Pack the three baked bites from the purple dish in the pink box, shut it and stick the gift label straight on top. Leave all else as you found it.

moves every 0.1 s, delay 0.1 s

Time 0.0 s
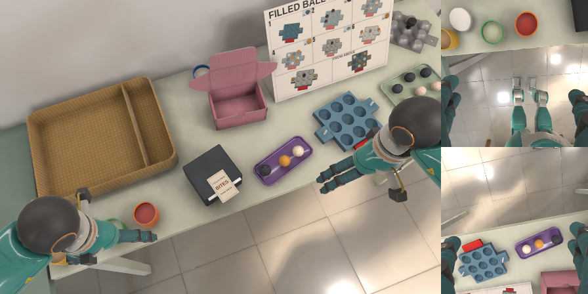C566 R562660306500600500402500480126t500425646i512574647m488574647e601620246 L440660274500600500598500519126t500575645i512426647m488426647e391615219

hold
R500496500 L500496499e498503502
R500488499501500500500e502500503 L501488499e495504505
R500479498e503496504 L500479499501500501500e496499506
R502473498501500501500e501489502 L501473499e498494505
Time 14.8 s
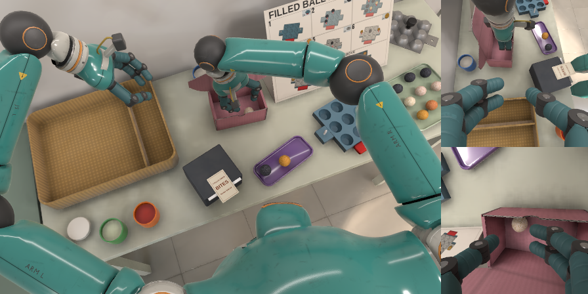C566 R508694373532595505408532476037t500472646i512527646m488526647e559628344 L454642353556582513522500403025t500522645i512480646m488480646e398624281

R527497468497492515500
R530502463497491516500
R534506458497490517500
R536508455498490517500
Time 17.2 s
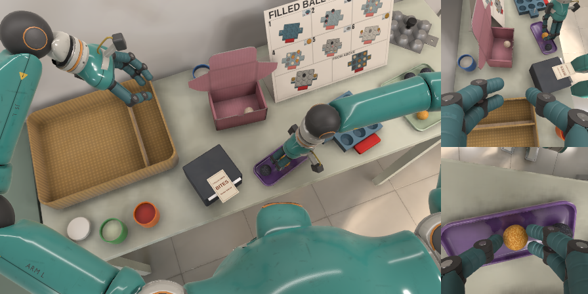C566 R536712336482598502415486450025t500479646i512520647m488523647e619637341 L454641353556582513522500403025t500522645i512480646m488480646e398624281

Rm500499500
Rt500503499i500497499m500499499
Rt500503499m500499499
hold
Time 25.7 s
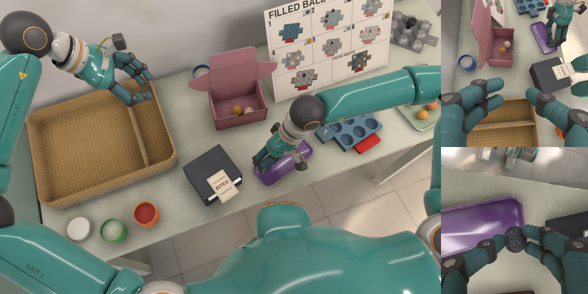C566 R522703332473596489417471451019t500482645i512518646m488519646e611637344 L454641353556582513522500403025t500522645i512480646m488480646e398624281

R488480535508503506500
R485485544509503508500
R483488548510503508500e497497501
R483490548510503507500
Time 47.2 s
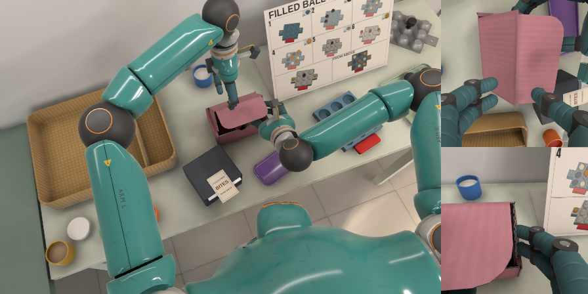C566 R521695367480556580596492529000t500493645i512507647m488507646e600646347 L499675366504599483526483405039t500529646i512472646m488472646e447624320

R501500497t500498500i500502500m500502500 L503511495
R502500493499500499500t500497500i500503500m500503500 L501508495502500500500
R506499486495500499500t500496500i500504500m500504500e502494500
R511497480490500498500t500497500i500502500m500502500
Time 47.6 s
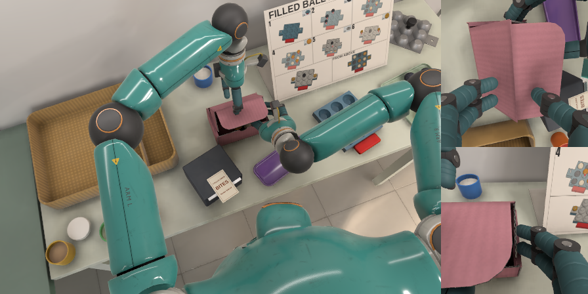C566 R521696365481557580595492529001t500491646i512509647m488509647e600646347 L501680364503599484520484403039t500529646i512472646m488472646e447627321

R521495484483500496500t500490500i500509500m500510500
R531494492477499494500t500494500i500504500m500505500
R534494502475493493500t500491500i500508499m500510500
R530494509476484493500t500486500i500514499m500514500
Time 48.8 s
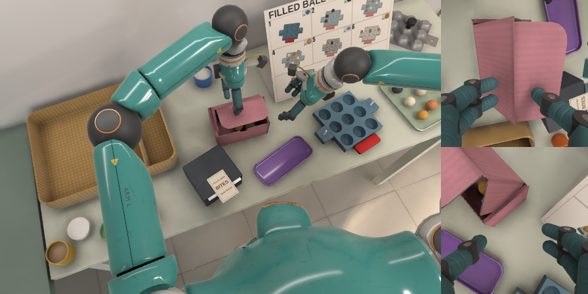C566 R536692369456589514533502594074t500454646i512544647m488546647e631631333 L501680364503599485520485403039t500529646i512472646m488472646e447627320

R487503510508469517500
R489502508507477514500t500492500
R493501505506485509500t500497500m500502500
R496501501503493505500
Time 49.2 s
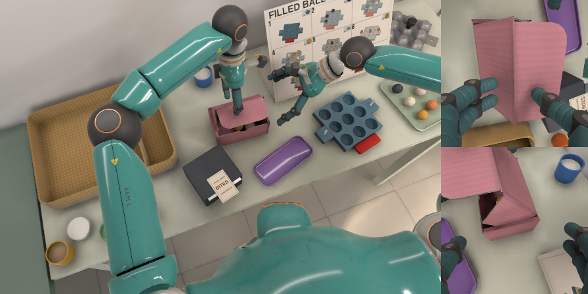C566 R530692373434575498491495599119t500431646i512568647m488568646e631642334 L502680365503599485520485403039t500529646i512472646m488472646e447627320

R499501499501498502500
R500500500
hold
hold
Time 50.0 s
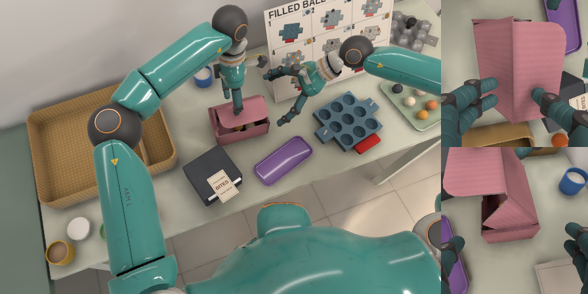C566 R529693373431572495483491598121t500430646i512568646m488569647e630644334 L501680364503599485520485403039t500529646i512472646m488472646e447626320

R490512496499497500500
R485516496500497500500
R482519497
R481519497t500505500i500495500m500496500e486508507
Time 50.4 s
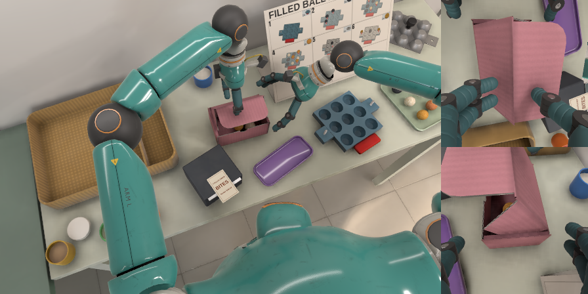C566 R525698371432572490477492597121t500430646i512568646m488569647e627648336 L501680364503599485520485403039t500529646i512472646m488472646e447627320

R483517498t500512500i500488500m500488500e488506506
R486513498t500512500i500488500m500488500
R492510499t500509500i500488500m500489500 L500501499
R496505500t500505500i500495500m500495500 L500501498502499500500
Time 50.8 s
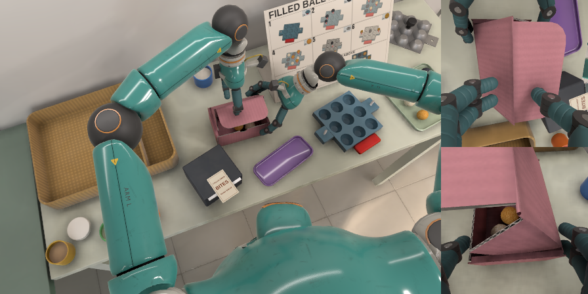C566 R517705370432572490477492597101t500440646i512558647m488559647e621651339 L501680364503599485520484403039t500529646i512472646m488472646e447627320

Rt500501500i500501500m500495500 L502502494505497501500
R499502499t500496500i500497500m500498500 L503503491509496502500
Rt500501502i500492501m500495501 L502506491512497503500
Rt500509502i500488501m500491501 L502507492514497503500
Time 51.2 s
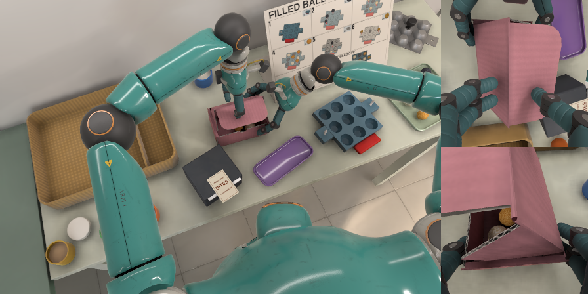C566 R516706370431572490477492597096t500441646i512556646m488555646e620652339 L502681362501600493524492403039t500529646i512472646m488472646e443626319

Rt500512502i500489501m500490501 L501508495514498503500
Rt500514500i500487500m500488500 L501508498512500503500
Rt500515500i500487500 L500508501510500503500
L499509502507500502500e499497499
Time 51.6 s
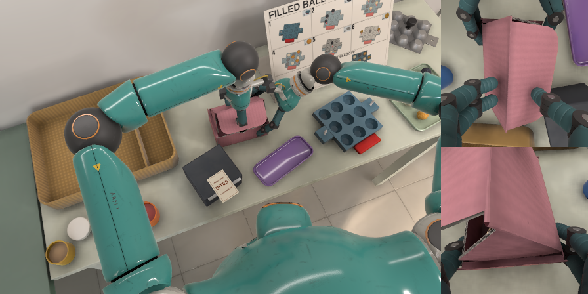C566 R516707370432572490477492597093t500442647i512552647m488552647e620652339 L502684360497599513526513404039t500529646i512472646m488472646e438624317

L499509503504500501500
L499509504
L499510505498500500500
L498508506497500499500t500500499
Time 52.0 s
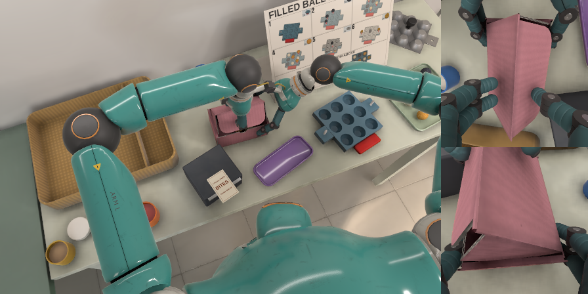C566 R516707370431572490477491597092t500442646i512552647m488551647e620652339 L502688362495598520526521406039t500529646i512472646m488472646e438624317

L498506505498500499500
L499504503498500500500
Lt500499500
hold
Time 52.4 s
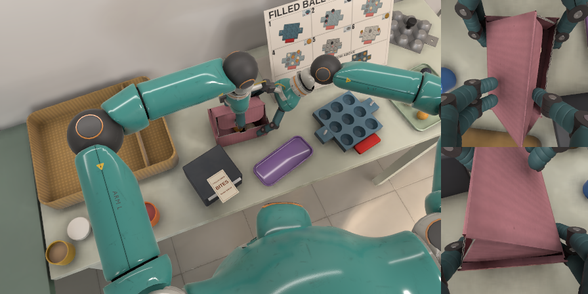C566 R516707370431572490477491597092t500442646i512552647m488551647e620652339 L502690364496599516526517405040t500529645i512472646m488472646e439626318

Lt500499501
hold
hold
R500500502 L499501502
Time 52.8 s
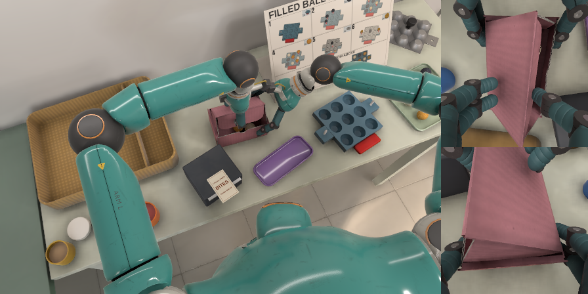C566 R516707370431572490477491597092t500442646i512552647m488551647e620652339 L502690363495599516526516405039t500529645i512472646m488472646e439626318

R499500505 L498501504
R498500507 L498502506502500500500
R498500507 L498503506504500501500
R498500505 L498505502507500502500
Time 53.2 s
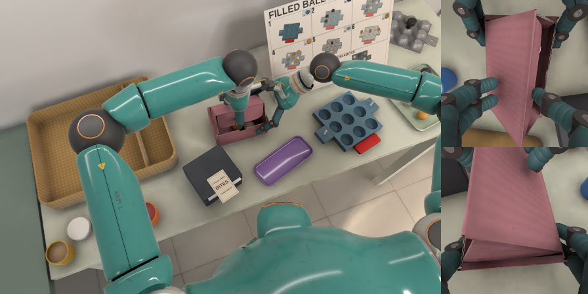C566 R515707372432572490477491597092t500442646i512552647m488551647e619653340 L501690365495598517526517405039t500529646i512472646m488472646e439627318

R499500503 L498506498509499502500
L499506497508499502500
L500505497505500501500
L500505498501500500500
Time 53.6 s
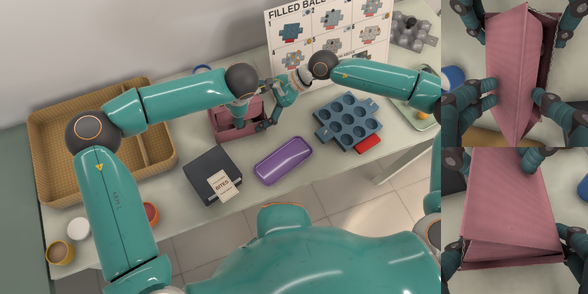C566 R515707373431572490477491597092t500442646i512552647m488551647e618653340 L500692365493596528526529408039t500528646i512472646m488472646e437626317

L500505498497500499500
L500504498495500499500t500499500
L501504496493500498500m500501501
L501504495492500498500
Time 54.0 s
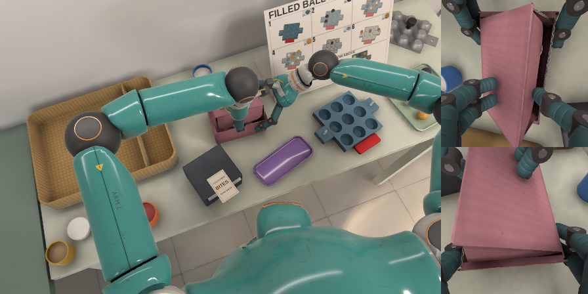C566 R515707373431572490477491597092t500442646i512552647m488551647e618653340 L501694364493596526526527407041t500530646i512472646m488472646e437627317

Rt500511501i500490500m500491500 L502504495492500498500t500498500
Rt500504500i500497500m500497500 L502505494492500498500i500502500
Rt500499500i500501500m500501500 L502505493492500498500t500497499i500503500m500504499
R501499501t500498500i500503500m500503500 L502506494492500498500i500504500m500505499
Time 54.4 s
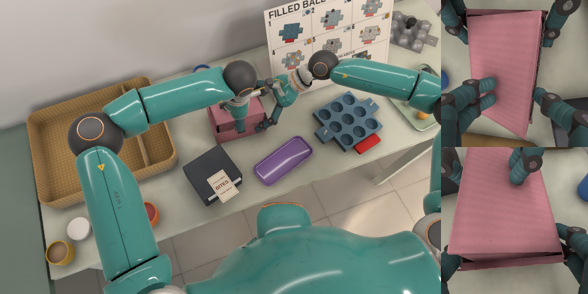C566 R515707373432572490477491597093t500441646i512551647m488551647e618653340 L501695362496599516527516405043t500530646i512470647m488469647e438629318

R502498501t500498500i500504500m500504500 L502507496493500497500m500505499
R506493501t500497500i500505500m500505500 L501507497493500498500t500499500i500504500
R511487502t500491500i500513500m500512500 L501507497493500498500t500499500m500504500
R517481503i500511500m500511500 L501505498t500501500i500503500m500501500
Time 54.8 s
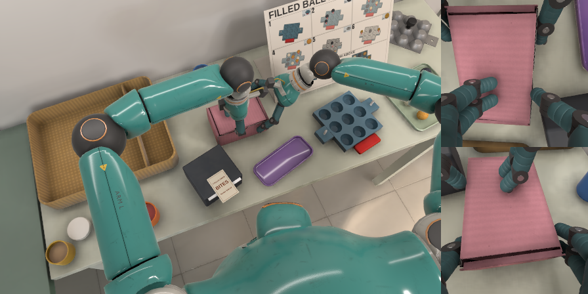C566 R516705373432572490477492597101t500437645i512555647m488555647e619652340 L502698360499600505528505404038t500528645i512472647m488473647e438632318

R520479502t500496500 L500504499497500499500m500499500
R517483502t500501500 Lm500498500
R511489502 Li500502500
R505495501t500502500 Lm500498500
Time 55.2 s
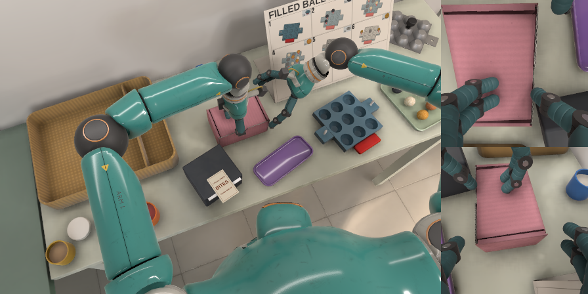C566 R524697374431572490477491597117t500431646i512566647m488565647e625648337 L502698360501600501528501404038t500528645i512473647m488474646e439633318

Lm500497500
R500499500
Li500501500m500497501
hold
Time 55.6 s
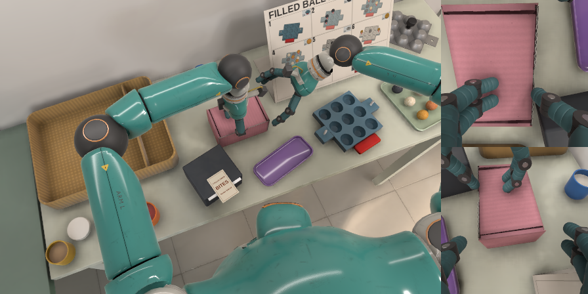C566 R525696375432572490477492597116t500433646i512566647m488566647e626647337 L502698360501600501528501404038t500529645i512473646m488473646e439633318

hold
L500500499
L499495499t500496500i500504500m500502501
R498499499 L492487501499496500500t500488500i500512500m500511500
R495497497501500500500t500504500i500496500m500497500 L483481504500490500500t500488500m500512500
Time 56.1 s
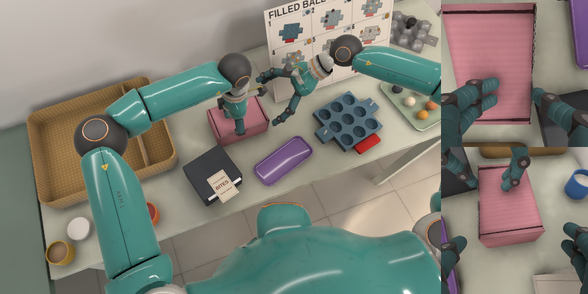C566 R525696375432572490477492597116t500433646i512566647m488566647e626647337 L501697359500600500528500404036t500527645i512475646m488473647e438632318

R487494489504500500500t500512500i500489500m500489500 L468484506500482500500t500488500i500511500m500513500
R477491481507500499500i500489500 L456489508500476500500t500495498i500503499m500504499
R466486474510500498500t500509500i500489500m500490500e489481507 L448492510500472500500t500484493i500512495m500513495
R458483468512500498500t500505500i500489500m500490500e481477511 L445493511500470500500t500498500i500501500m500502500
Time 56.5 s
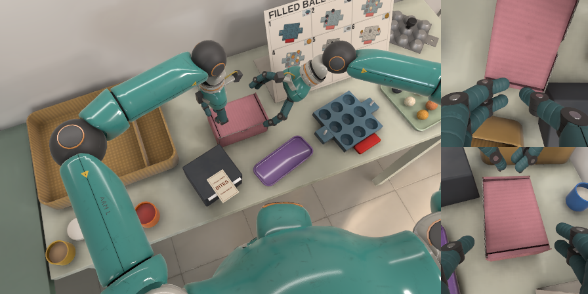C566 R518693369432574496477484596095t500443646i512556647m488556647e625645338 L486690362500600501556500417011t500514644i512486646m488485646e430628314

R455483465514499498500t500504500i500489500m500490500 L444493511500469500500t500491497i500507498m500509497
R454485465514499498500t500505500i500489500m500489500 L444494510500470500500t500505504i500497503m500498502
R453486466515499497500t500507500i500488500m500489500 L444493511500470500500t500498500i500501500m500502500
R453488466516500496500t500508500i500488500m500489500 L445494511500470500500t500491496i500508497m500508497
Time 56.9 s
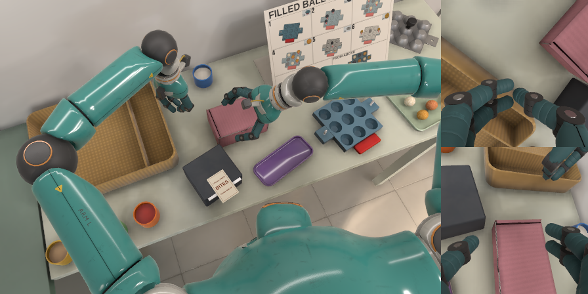C566 R498685354435575511475465590078t500449646i512543647m488544647e613636343 L461687367500600500587500451000t500508644i512490645m488491645e419627306

R451491467516500495500t500509500i500488500m500488500 L447494510500471500500t500499500i500501500m500500501
R450494468517499495500t500509500i500488500m500488500 L452494508500473500500t500506503i500498502m500497502
R451498468517499494500t500509500i500488500m500487500 L464496506500480500500
R453501469517500493500t500511500i500494500m500488500 L478498504500488501500e498496498
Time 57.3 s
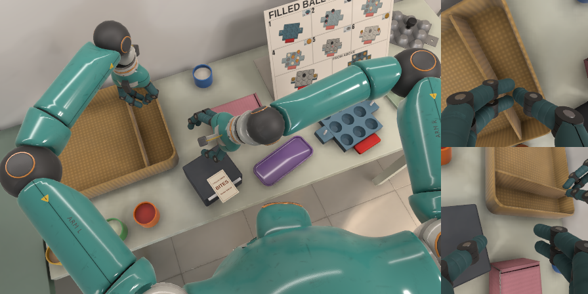C566 R476682340440575529470445578053t500459646i512529647m488531647e585632348 L439684372501600500600499492000t500508644i512491646m488491646e413626301

R456504470517500493500t500512500i500494500m500494500 L490499503500495501500e500496499
R460506470516499493500t500512500i500496500m500496500 L497499501i500499500
R466505470515499493500t500503499i500497499m500496499
R472503471513500493500t500511497i500490497m500490497
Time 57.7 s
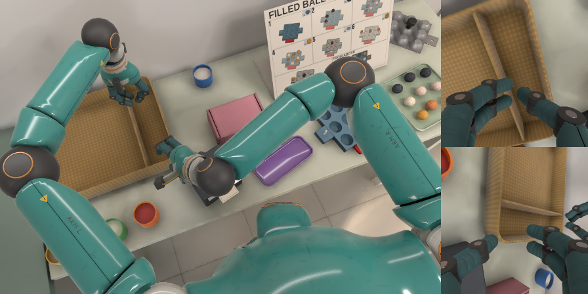C566 R458683327448571547462431562032t500473646i512522647m488522647e552628342 L435684373500600500600500499004t500511646i512490646m488490647e413625301

R480501477509500494500t500503499i500498499m500498499
R488501485506500496500t500510498i500494499m500494498
R495501493t500500501i500504501m500504501
R499500498t500502500i500499500m500501500
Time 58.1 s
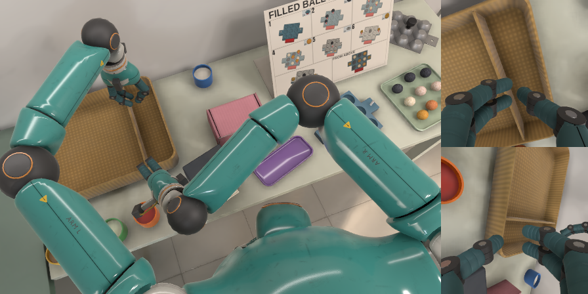C566 R450684318454568557457427553019t500480644i512516645m488516645e534625331 L435684372500600500600500499005t500511646i512489646m488490647e413625301

Rt500498501i500504501m500505501
Rt500499501m500503501
hold
B497497499
B492491496
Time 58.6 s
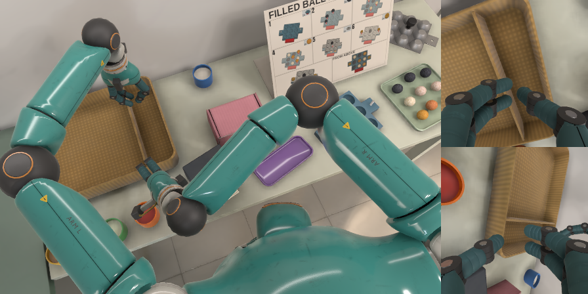C566 R450684318454568557457427553024t500479645i512520646m488520646e534625330 L435684373500600500600500499005t500511646i512489646m488490647e413625301

B487484493
B482478491
B478474490
B475470488
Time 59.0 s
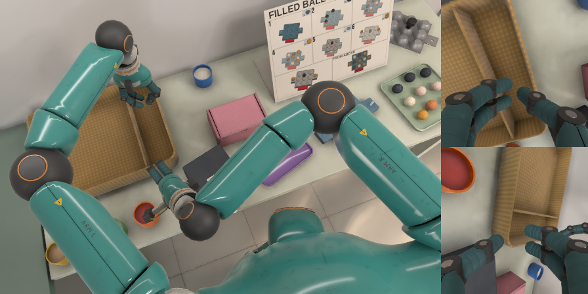C566 R458684316455568557458427554024t500479645i512520646m488520647e542625326 L444684371500600500600500497005t500511646i512489646m488490647e421625299

B473468487
B472467487
B472467487
B473468487
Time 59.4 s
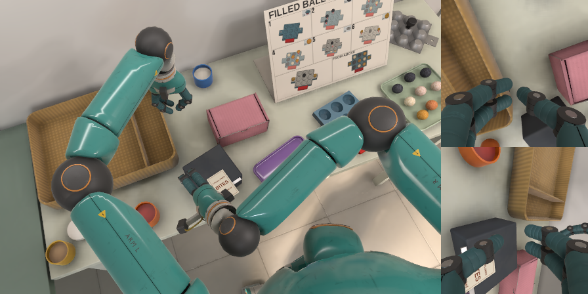C566 R477684310457568559460427555024t500479645i512520646m488520647e562625317 L465684365500600500600500493005t500511646i512489646m488490647e439625294

B475471488
B478475490
B483480492
B488485494
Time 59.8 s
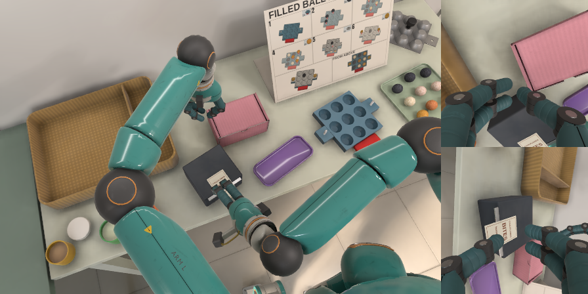C566 R495684303459568561462427557024t500479645i512520646m488520647e579625307 L485684358500600500599500489005t500511646i512489646m488490647e456625289

B493491496
hold
hold
hold
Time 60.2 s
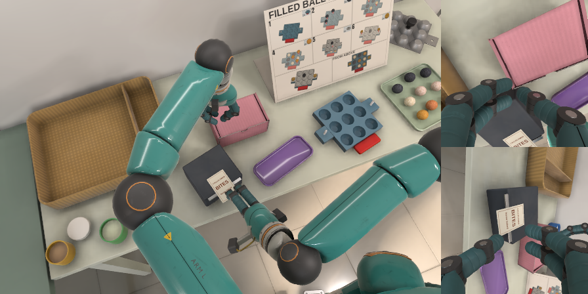C566 R501684301460568561463427557024t500479645i512520646m488520647e585625304 L492684356500600500599500488005t500511646i512489646m488490647e462625287

hold
hold
hold
hold
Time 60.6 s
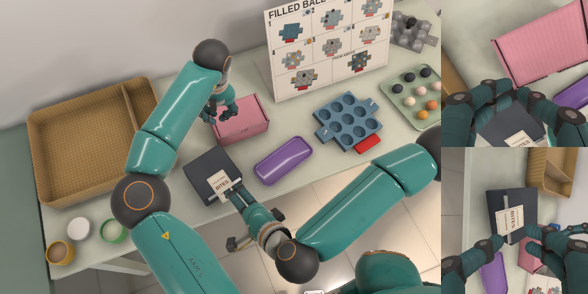C566 R500684301460568561463427557024t500479645i512520646m488520647e585625304 L491684357500600500599500488005t500511646i512489646m488490647e461625288

hold
L500500500 E512500
E538500
E571500
E598500
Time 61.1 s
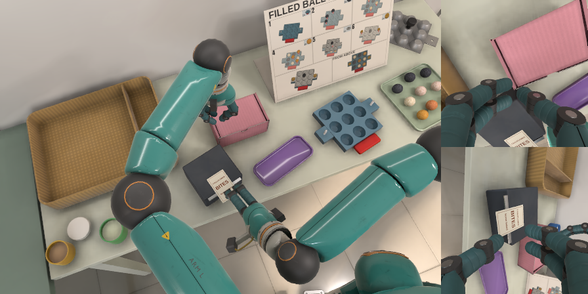C566 R501684301460568561463427557024t500479645i512520646m488520647e585625304 L491684357500600500599500488005t500511646i512489646m488490647e462625287

E609500
E600500
E573500
hold
